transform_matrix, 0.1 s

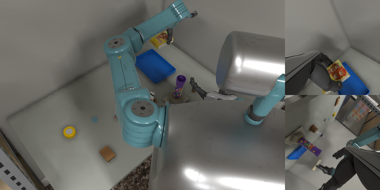R 415 18 205, 96 27 -8, -27 96 8, 96, tips 15 -15 122, 21 105 124, 4 109 124. L 647 207 199, 2 -13 -99, -70 -70 8, 53, tips 15 -13 125, 20 -81 125, 4 -82 125. Base. Camera -261 226 940, 61 3 -79, 13 -99 6
right matrix: -0.096 -0.265 0.959 0.415 0.053 0.961 0.271 0.018 -0.994 0.077 -0.078 0.205; gripper: 0.096; thumb: 0.015 -0.015 0.122; index: 0.021 0.105 0.124; middle: 0.004 0.109 0.124
left matrix: 0.710 -0.704 0.018 0.647 -0.696 -0.705 -0.135 0.207 0.107 0.083 -0.991 0.199; gripper: 0.053; thumb: 0.015 -0.013 0.125; index: 0.020 -0.081 0.125; middle: 0.004 -0.082 0.125
base: 0.000 0.000 0.000

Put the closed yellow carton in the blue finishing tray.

right matrix: -0.096 -0.265 0.959 0.415 0.053 0.961 0.271 0.018 -0.994 0.077 -0.078 0.204; thumb: 0.015 -0.016 0.121; index: 0.021 0.109 0.122
left matrix: 0.732 -0.680 0.031 0.656 -0.671 -0.729 -0.134 0.224 0.114 0.077 -0.990 0.158; gripper: 0.038; thumb: 0.015 -0.022 0.124; index: 0.021 -0.074 0.125; middle: 0.004 -0.079 0.125
